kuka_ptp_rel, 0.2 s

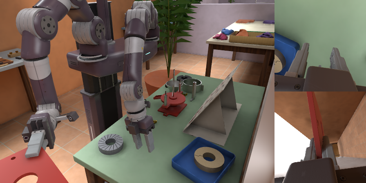R joints 77 31 76 72 -39 -90 90, 296 -585 278, 79 -61 1, 0 -1 -100, 12. L joints -59 74 10 59 -21 33 -10, 366 -246 104, 21 1 -98, -97 -6 -22, 45. Torso joints 850. Base. Camera 733 -699 622, -59 68 -44, 77 64 -4

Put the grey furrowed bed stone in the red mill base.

R: GRIP(0.3)
L: PTP_REL {A1 -4.62, A2 1.52, A3 -1.34, A4 -2.30, A5 1.42, A6 1.65, A7 -2.91}
